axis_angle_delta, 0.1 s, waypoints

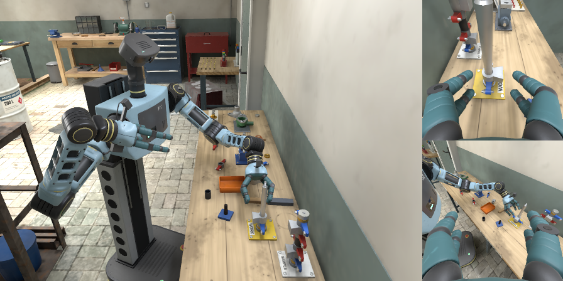R 322 -298 409, 33 82 -47, 94 -33 8, 112, tips 19 -66 131, 19 66 131, -19 66 131, -19 -66 131. L 601 -81 110, 33 -73 -59, -91 -42 0, 65, tips 19 40 131, 19 -40 131, -19 -41 131, -19 41 131. Base. Camera 796 -925 800, -36 81 -46, 91 41 -1

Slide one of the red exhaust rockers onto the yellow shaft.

right position: 0.0 0.0 0.0; rotation: -0.72 -0.70 0.01 0.1
left position: 0.0 0.0 0.0; rotation: -0.07 0.06 -1.00 0.1; gripper: 6.4; thumb: 0.0 0.0 0.0; index: 0.0 0.0 0.0; middle: 0.0 -0.1 0.0; ring: 0.0 0.0 0.0
base: 0.0 -0.1 0.0
